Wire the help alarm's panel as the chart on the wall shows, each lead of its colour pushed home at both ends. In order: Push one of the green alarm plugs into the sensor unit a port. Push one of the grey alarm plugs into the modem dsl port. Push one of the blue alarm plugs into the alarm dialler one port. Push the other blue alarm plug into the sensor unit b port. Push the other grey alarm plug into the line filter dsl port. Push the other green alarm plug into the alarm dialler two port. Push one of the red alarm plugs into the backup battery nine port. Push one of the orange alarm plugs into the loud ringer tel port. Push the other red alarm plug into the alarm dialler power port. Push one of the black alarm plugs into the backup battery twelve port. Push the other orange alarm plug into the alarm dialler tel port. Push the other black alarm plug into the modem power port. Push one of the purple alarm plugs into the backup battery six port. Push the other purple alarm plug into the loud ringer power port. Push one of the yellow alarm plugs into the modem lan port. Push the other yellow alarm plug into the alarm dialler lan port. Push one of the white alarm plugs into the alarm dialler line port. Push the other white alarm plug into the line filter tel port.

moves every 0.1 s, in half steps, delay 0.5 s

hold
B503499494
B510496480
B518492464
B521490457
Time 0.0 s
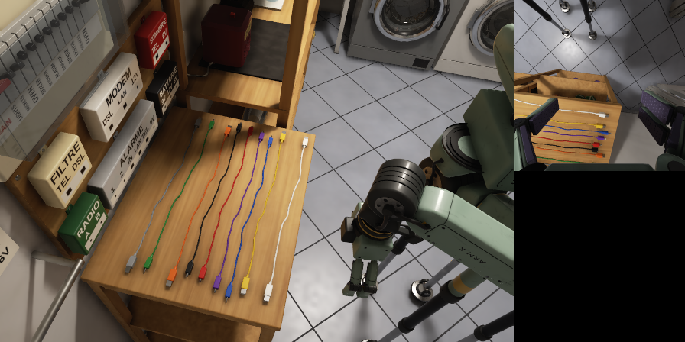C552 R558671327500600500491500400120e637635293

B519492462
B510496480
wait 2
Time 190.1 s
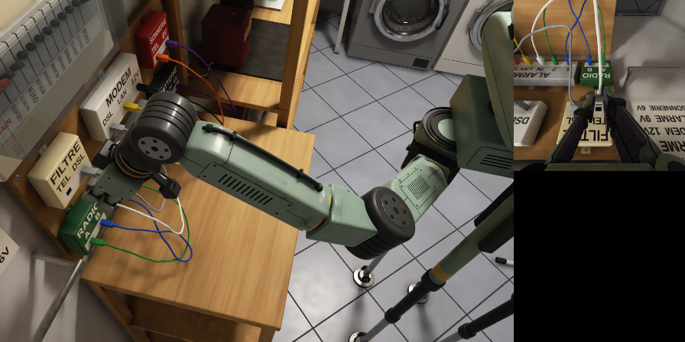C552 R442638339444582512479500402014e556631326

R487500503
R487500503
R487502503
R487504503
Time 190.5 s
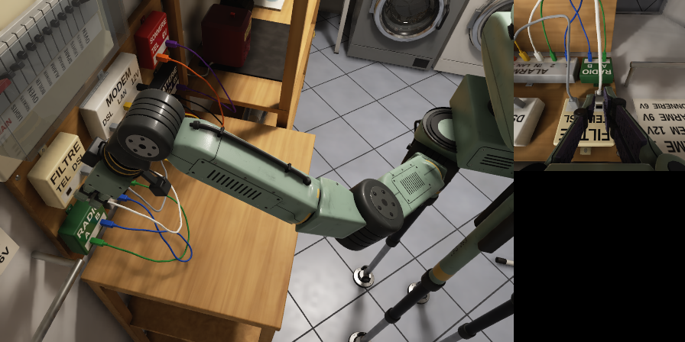C552 R438638340444582512479500402014e551631330

R487506503
R487506503
R485506503
R482506503
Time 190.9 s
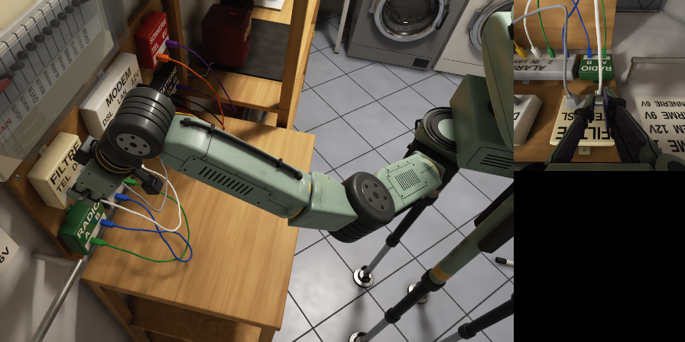C552 R435638341444582512479500402014e549631333

R481506505
R481506505
R485506503
hold
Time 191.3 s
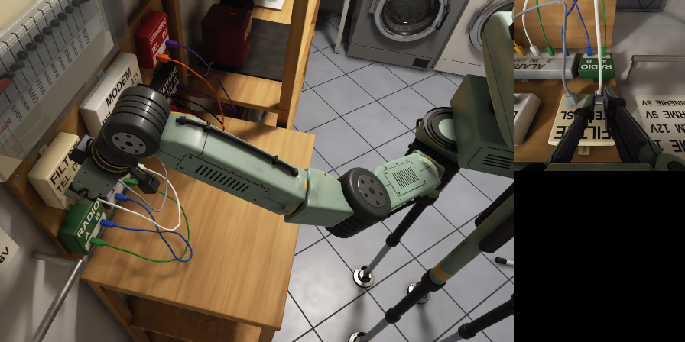C552 R434638341444582512479500402014e547631335

hold
R492502501
R497498500499498504510
R497498500500500503509e511496493
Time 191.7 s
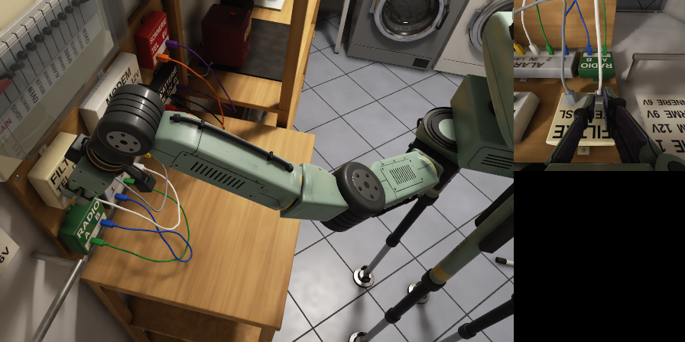C552 R432638341445583512479500402014e545630337

R500498500500500503500
hold
R501500498
R507492498
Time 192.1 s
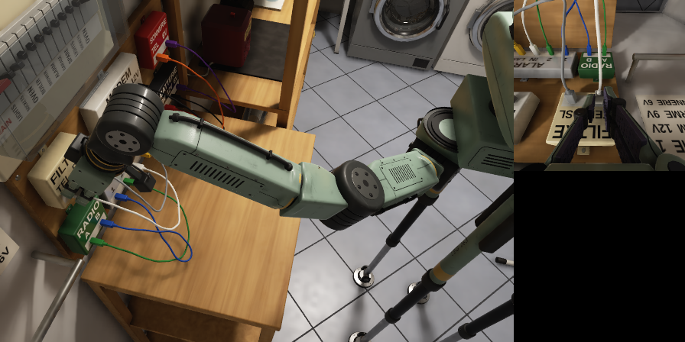C552 R432638341445583512479500402014e545630337

R515482497
R532464493
R551448488
R571436486
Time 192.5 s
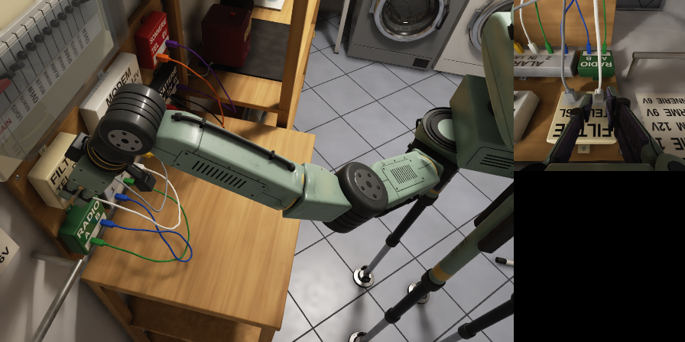C552 R432638341444582511480500402023e547630336

R588430482e550482461
R606446476e567494444
R621466473501500498537e589502431
R625482471e596508431
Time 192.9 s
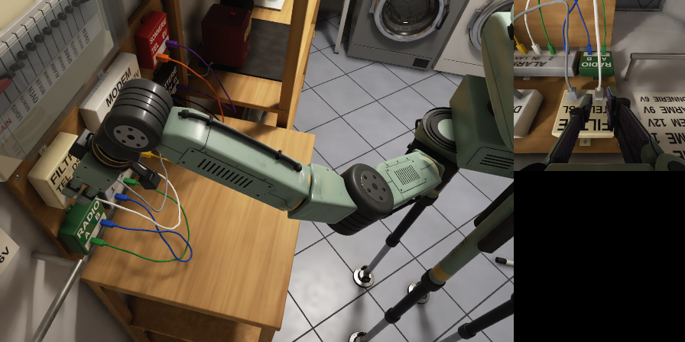C552 R436634341443582511480500402023e549628334

R621488473e593512442
R607492477e581512455
R588496482e562512469
R557498488e541508482
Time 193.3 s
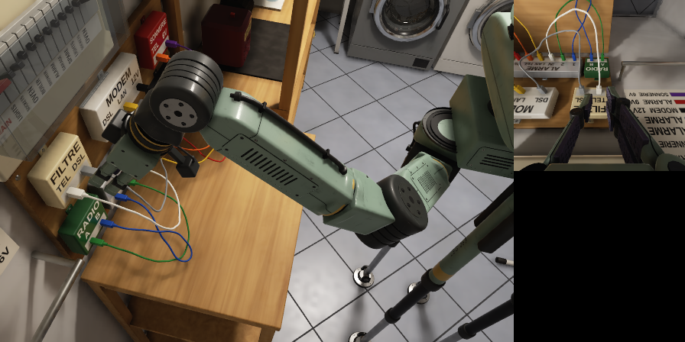C552 R454621337443581511480499402023e561625325

R535500492
R517500496
hold
hold
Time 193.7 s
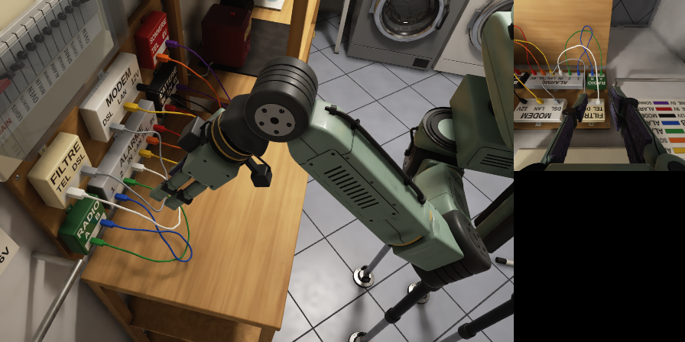C552 R479617331443581511480499402043e581627312

hold
hold
hold
hold
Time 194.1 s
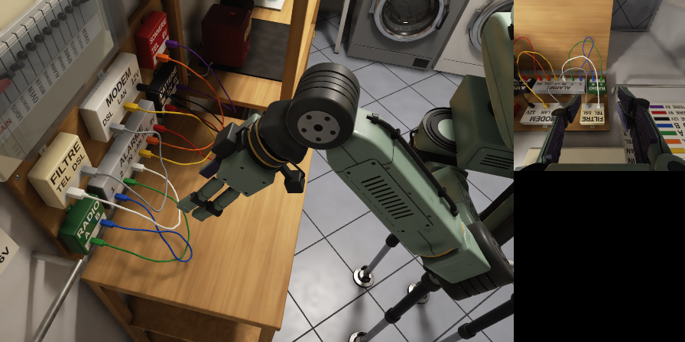C552 R487617330443582511480500402060e587628309

hold
hold
hold
hold
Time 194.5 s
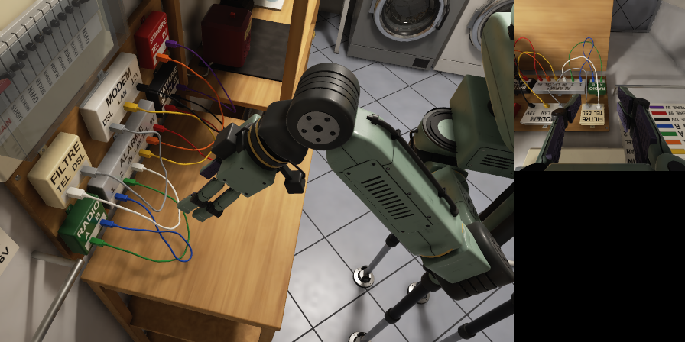C552 R487617329444582512480500402060e587628309

hold
hold
hold
hold
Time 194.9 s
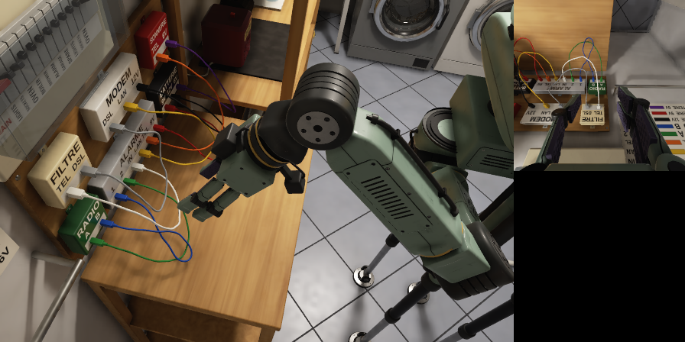C552 R487617329444582512480500402060e587628309

done
